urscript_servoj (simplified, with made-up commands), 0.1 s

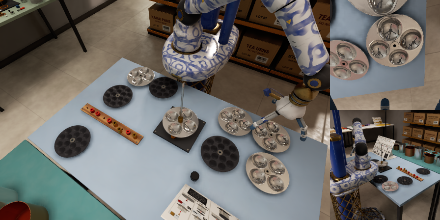R joints -66 49 5 82 -5 51 -64, 257 507 908, 0 -1 -100, -72 69 -1, 142, tips 0 -104 132, 89 52 133, -89 51 133. Torso joints 584. Base. Camera 783 338 1515, -48 -33 -82, -53 85 -3
servoj([-1.1487, 0.8471, 0.0816, 1.4239, -0.0797, 0.8870, -1.1238])
rq_move(0)
set_thumb([0.000, -0.104, 0.132])
set_index([0.089, 0.052, 0.133])
set_middle([-0.089, 0.051, 0.133])
set_torso([0.584])
set_base([0.000, 0.000, 0.0000])

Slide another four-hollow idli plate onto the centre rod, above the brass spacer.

servoj([-1.1852, 0.9505, 0.0904, 1.3359, -0.1008, 0.8691, -1.1198])
set_thumb([0.000, -0.103, 0.132])
set_index([0.089, 0.052, 0.132])
set_middle([-0.089, 0.052, 0.133])
set_base([0.000, 0.000, 0.0001])
